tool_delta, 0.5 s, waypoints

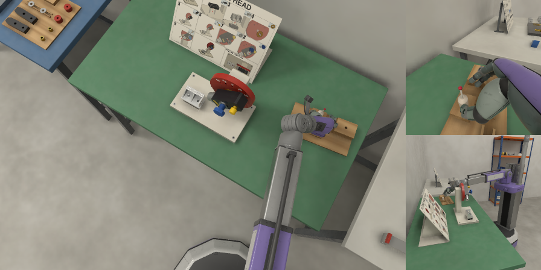R 445 1112 391, 25 78 58, 92 0 -40, 48, tips 15 16 122, 24 79 123, 6 79 123, -9 32 78, -18 32 70. Base. Camera 1201, -1 96 27, 100 1 0

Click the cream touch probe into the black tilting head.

R491501540500500500483t501508499i500493500m500493499r500500498l500500500 B500501500
